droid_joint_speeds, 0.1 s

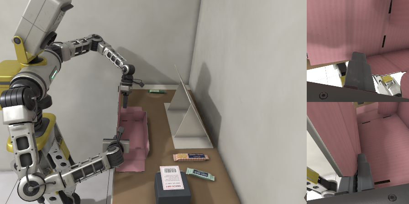R joints 10 38 -19 103 106 -72 109, 379 -106 70, 0 94 -35, 100 -1 -4, 3. L joints 90 56 -108 103 -72 60 27, 413 186 59, -8 -39 -92, -20 -89 40, 0. Torso joints 469. Base. Camera 432 -978 808, 10 85 -52, 99 -9 6

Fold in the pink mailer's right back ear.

[0.00, 0.00, 0.00, -0.01, 0.00, 0.00, -0.01, 1.00, -0.46, 0.50, 0.20, 0.03, 0.78, -0.18, -0.99, 1.00, 0.000, 0.000, 0.000, 0.00]
